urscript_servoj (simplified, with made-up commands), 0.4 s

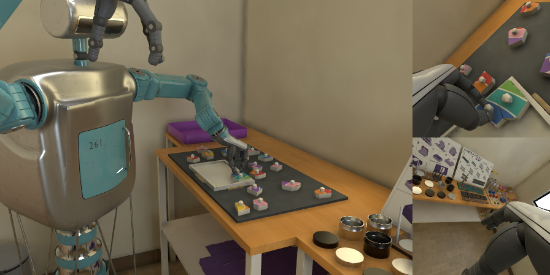R joints 123 53 -55 93 83 -115 36, 467 -322 474, 0 0 -100, 100 0 0, 96, tips 15 -12 123, 21 106 124, 4 106 125. L joints 74 76 -88 134 34 -92 112, 409 376 49, 2 1 -100, -67 -74 -2, 1, tips 16 -36 124, 16 -59 125, 7 -45 63. Torso joints 270. Base. Camera 810 -779 496, -40 88 -26, 91 41 0
right: servoj([2.1432, 0.9164, -0.9554, 1.6246, 1.4431, -2.0044, 0.6363])
right: rq_move(0)
right: set_thumb([0.015, -0.012, 0.123])
right: set_index([0.021, 0.106, 0.124])
right: set_middle([0.004, 0.106, 0.125])
left: servoj([1.2949, 1.3315, -1.5421, 2.3431, 0.5893, -1.5973, 1.9461])
left: rq_move(251)
left: set_thumb([0.016, -0.036, 0.124])
left: set_index([0.016, -0.059, 0.125])
left: set_middle([0.007, -0.045, 0.063])
set_torso([0.270])
set_base([0.000, 0.000, 0.0000])

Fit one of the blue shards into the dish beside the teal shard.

left: servoj([1.2938, 1.3264, -1.5397, 2.3409, 0.5930, -1.6084, 1.9578])
left: rq_move(246)
left: set_thumb([0.015, -0.034, 0.124])
left: set_index([0.015, -0.061, 0.125])
